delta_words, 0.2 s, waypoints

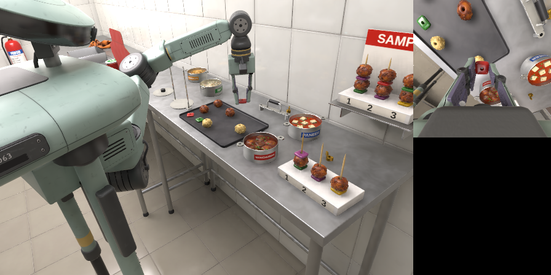R 88 402 914, 0 100 1, 100 0 -4, 28. Base. Camera 536, -5 52 85, 100 10 0

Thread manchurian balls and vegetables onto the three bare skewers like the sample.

R right 29 up 11 near 60 cw 12 close 2 B500500500
